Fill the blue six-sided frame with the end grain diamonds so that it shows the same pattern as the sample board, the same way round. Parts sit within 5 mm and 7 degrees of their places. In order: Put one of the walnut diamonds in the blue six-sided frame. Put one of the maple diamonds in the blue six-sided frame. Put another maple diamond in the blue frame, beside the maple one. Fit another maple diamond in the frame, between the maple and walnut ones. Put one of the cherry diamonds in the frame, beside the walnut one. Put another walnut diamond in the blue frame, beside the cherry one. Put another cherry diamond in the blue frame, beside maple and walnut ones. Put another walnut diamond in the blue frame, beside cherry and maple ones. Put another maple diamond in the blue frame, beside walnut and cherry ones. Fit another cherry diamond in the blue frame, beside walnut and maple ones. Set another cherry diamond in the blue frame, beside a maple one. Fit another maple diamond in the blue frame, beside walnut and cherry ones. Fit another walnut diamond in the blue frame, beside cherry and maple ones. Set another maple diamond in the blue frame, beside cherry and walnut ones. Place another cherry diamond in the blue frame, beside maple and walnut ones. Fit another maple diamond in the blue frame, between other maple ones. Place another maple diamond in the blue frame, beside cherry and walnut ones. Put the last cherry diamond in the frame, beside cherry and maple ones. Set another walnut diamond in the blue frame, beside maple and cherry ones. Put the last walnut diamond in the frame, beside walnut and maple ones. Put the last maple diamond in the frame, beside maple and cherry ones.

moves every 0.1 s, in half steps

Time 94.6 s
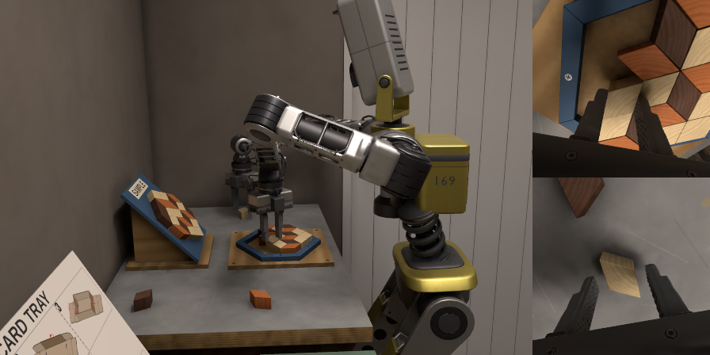C512 R479623683500600500578500437054e549559699 L501619599501600498586500551032e499529537

hold
R500500500500500500475 L500500500500500500510
L500500500500500500503
hold
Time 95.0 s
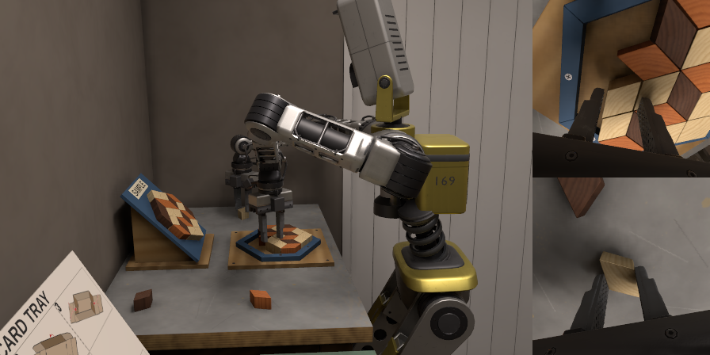C512 R479623683500600500578500437031e549559699 L501619599501600498586500551035e499529537

hold
R500500500 L500498500
R500492500 L500492500
R500482500 L499486494
R501464498 L499476480
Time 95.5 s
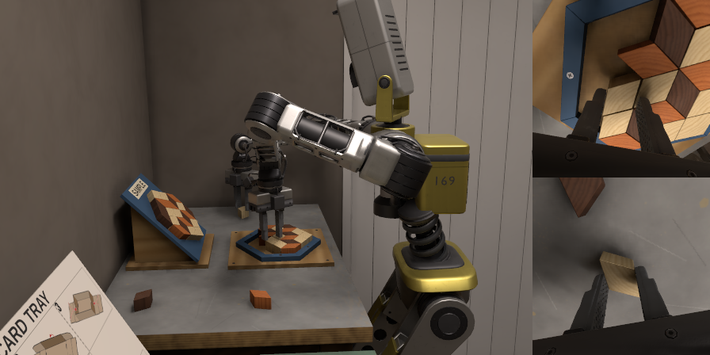C512 R479621683500600500578500437032e549559699 L501618599501600498586500551035e499528537

R502450491e503478503 L497470462500504500519
R505448476500498500500 L494476440500506502500
R507454457500496500500 L492486422500506500500
R510466436500496500500 L490492412500508500500
